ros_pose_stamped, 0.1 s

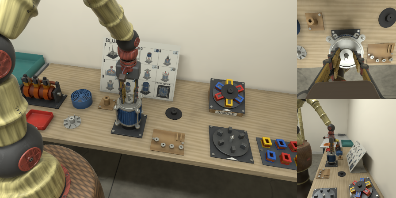R 523 26 973, 0 0 -100, 37 -93 0, 38. Base. Camera -72 -399 1614, 66 36 -66, 51 -86 4
pose: {position: {x: 0.5230, y: 0.0261, z: 0.9730}, orientation: {x: 0.982, y: 0.189, z: 0.001, w: 0.001}}
gripper: {position: 0.0380}
base: {forward: 0.0000, left: 0.0000, turn_left: 0.000}

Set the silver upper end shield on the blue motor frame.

pose: {position: {x: 0.5207, y: 0.0257, z: 0.9629}, orientation: {x: 0.982, y: 0.189, z: 0.000, w: 0.002}}
gripper: {position: 0.0265}
base: {forward: -0.0001, left: 0.0002, turn_left: 0.000}
